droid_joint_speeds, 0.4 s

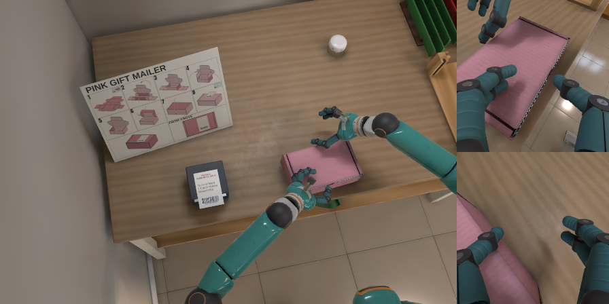R joints 67 44 -46 70 77 -51 70, 680 -148 888, 48 47 -74, 73 -68 4, 80, tips 0 -49 145, 12 48 147, -12 47 147. L joints 65 41 -59 100 67 -36 92, 515 -62 905, 32 -76 -57, -91 -41 4, 55, tips 0 36 145, 12 -29 146, -12 -42 146. Torso joints 470. Base. Camera 281 317 2146, 32 -12 -94, -35 -94 0

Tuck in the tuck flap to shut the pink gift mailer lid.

[0.00, 0.00, 0.00, 0.00, 0.00, 0.00, 0.00, 0.36, 0.000, 0.000, 0.000, 0.000, 0.000, 0.000, 0.000, 0.000, 0.000, -0.01, 0.00, 0.00, -0.01, 0.00, 0.01, -0.01, 0.56, 0.000, 0.000, 0.000, 0.000, 0.000, 0.000, 0.000, -0.009, 0.001, 0.000, 0.000, 0.000, 0.000]
